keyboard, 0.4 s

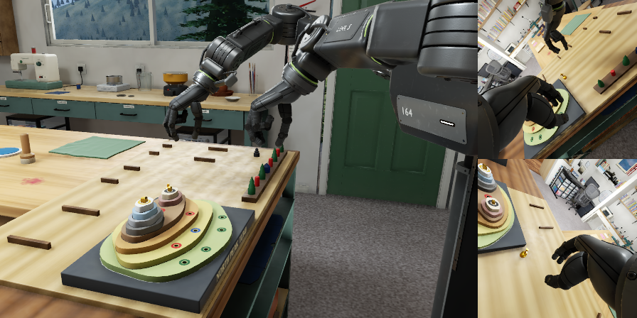R -122 216 878, -1 100 0, -95 -1 -32, 31, tips 13 18 105, 20 61 106, 5 61 106, -8 34 55, -18 33 50. L 60 183 712, 0 100 0, 94 0 -35, 21, tips 13 -22 105, 20 -56 106, 5 -57 105, -9 -34 56, -18 -33 50. Base. Camera 366, 0 30 96, 100 -1 0

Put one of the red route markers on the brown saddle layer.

R> d2 r13 w86 q13 L> a6 f16 w91 q2
